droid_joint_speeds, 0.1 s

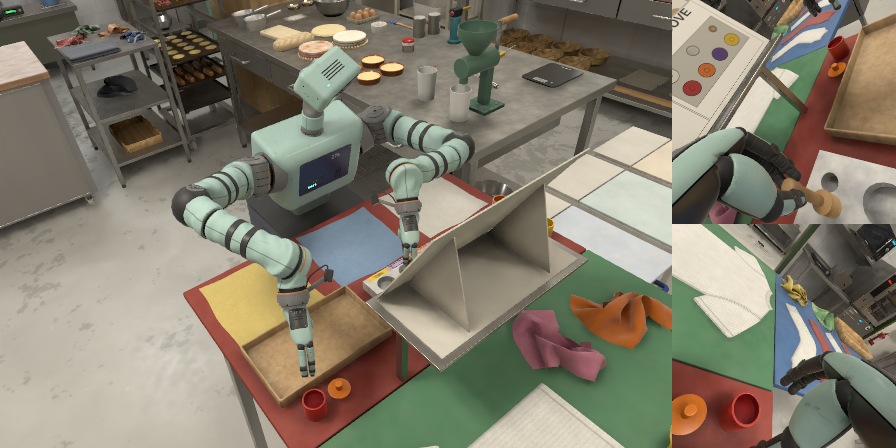R joints 121 80 -107 82 -119 73 -139, 652 -412 988, 0 0 -100, 87 -50 0, 66, tips 13 1 105, 18 79 105, 4 79 105. L joints 103 35 -61 93 94 -95 81, 561 -56 979, -1 1 -100, -88 48 1, 8, tips 13 -29 104, 21 -48 105, 5 -50 105. Torso joints 154. Base. Camera 1230 -691 1828, -66 43 -62, 59 80 -7

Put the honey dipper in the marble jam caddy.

[0.00, 0.00, 0.00, 0.00, 0.00, 0.00, 0.00, 0.18, 0.000, 0.000, 0.000, 0.000, 0.000, 0.000, 0.000, 0.000, 0.000, 0.03, -0.29, 0.03, -0.53, -0.08, 0.16, -0.39, 1.00, 0.000, 0.000, 0.000, 0.000, 0.000, 0.000, 0.000, 0.000, 0.000, 0.000, 0.000, 0.000, 0.00]
